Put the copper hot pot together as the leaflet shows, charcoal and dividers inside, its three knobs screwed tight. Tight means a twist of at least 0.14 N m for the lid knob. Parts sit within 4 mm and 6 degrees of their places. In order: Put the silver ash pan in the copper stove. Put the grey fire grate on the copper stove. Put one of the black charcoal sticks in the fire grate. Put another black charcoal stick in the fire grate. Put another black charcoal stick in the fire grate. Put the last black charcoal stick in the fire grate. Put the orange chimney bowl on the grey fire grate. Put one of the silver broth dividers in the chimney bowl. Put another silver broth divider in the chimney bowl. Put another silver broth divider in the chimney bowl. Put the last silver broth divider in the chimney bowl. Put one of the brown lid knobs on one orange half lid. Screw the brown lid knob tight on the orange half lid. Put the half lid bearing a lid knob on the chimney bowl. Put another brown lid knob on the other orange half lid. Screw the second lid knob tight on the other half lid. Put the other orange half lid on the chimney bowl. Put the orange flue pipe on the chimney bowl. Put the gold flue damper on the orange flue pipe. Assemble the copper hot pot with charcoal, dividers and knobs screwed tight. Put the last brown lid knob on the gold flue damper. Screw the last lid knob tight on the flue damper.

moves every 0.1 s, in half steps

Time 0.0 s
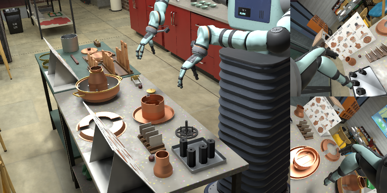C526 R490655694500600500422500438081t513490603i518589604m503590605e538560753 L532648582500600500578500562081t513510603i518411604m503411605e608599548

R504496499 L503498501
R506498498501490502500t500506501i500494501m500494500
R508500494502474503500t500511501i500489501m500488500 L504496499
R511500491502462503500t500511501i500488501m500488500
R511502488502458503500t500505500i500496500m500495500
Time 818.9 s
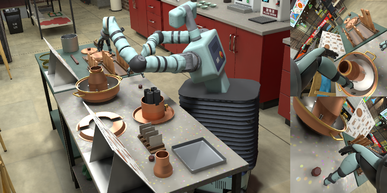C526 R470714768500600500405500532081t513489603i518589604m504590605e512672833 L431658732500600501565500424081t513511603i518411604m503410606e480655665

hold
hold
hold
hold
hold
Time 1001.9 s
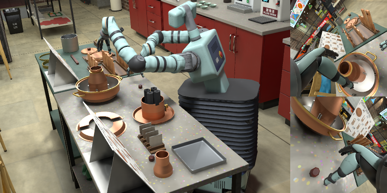C526 R469714769500600500405500532081t513489603i518589604m504590605e512672834 L430658734501600501564500423081t513511603i518411604m503410606e479655666

B503497500
B511488500
B520478500
B524474500
B520479500
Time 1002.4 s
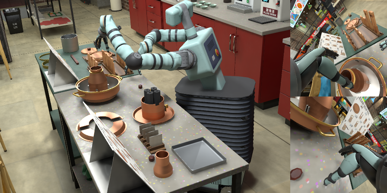C526 R465714780500600500405500533081t513489603i518589604m504590605e508673845 L426659745501600500564500423081t513511603i518411604m503410606e475655677

B510489500
hold
hold
hold
hold
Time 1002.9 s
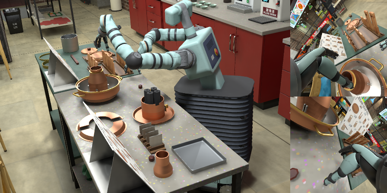C526 R464714782500600500405500532081t513489603i518589604m504590605e507672848 L426658747500600501564500423081t513511603i518411604m503410606e474655680

hold
hold
hold
hold
hold
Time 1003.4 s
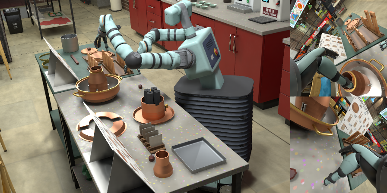C526 R464714783500600500405500532081t513489603i518589604m504590605e507672848 L425658748500600501564500423081t513511603i518411604m503410606e474655680

hold
hold
hold
hold
hold
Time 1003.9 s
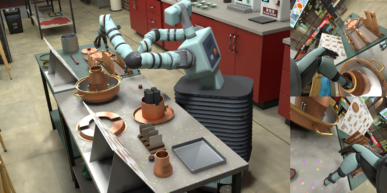C526 R464714783500600500405500532081t513489603i518589604m504590605e507672848 L425658748501600501564500423081t513511603i518411604m503410606e474655680

hold
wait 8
B495505500
B485515500
B477523500
B474525500
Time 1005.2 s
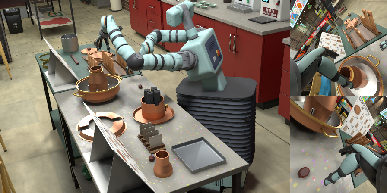C526 R468714774500600500405500532081t513489603i518589604m504590605e510672840 L429658739500600500564500423081t513511603i518411604m503410606e477655672

B479520500
B490510500
hold
hold
hold
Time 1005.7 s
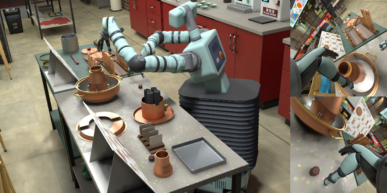C526 R469715770500600499405501533081t513489603i518589604m504590605e513673834 L430659735501600500564499423081t513511603i518411604m503410606e479656666

hold
hold
hold
hold
hold
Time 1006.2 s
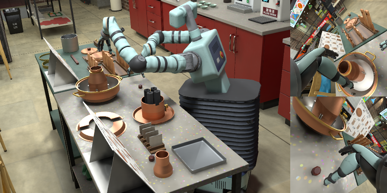C526 R470714769500600500405500532081t513489603i518589604m504590605e513672833 L431659734501600500564500423081t513511603i518411604m503410606e480655665

hold
hold
hold
hold
hold
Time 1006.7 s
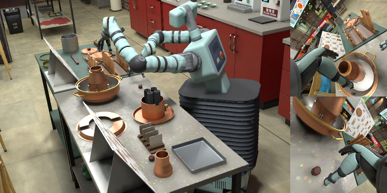C526 R470714769500600500405500532081t513489603i518589604m504590605e513672833 L431658733501600501564500423081t513511603i518411604m503410606e480655665

hold
B503497500
B512488500
B521479500
B525475500
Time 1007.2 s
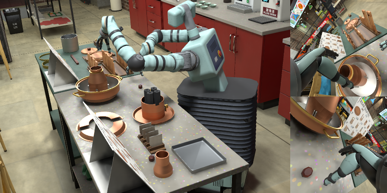C526 R467714777500600500405500532081t513489603i518589604m504590605e510672840 L428658742500600501564500423081t513511603i518411604m503410606e477655672

B522477500
B512487500
hold
hold
hold
